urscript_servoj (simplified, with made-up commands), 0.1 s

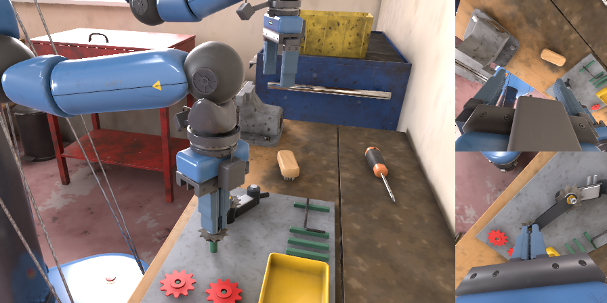R joints 12 5 95 0 -100 31, 460 -299 866, 0 0 -100, 69 73 0, 7. L joints -19 31 83 0 -113 35, 575 47 1002, 0 0 -100, 29 -96 0, 94. Torso joints 764. Base. Camera 491 -740 1202, -3 89 -45, 100 4 2
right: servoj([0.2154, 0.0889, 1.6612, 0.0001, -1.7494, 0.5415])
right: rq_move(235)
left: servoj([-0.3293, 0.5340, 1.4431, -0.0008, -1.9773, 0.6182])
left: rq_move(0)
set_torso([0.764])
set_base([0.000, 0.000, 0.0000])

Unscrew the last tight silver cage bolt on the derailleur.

right: servoj([0.2156, 0.0903, 1.6672, 0.0002, -1.7573, 0.0703])
right: rq_move(255)
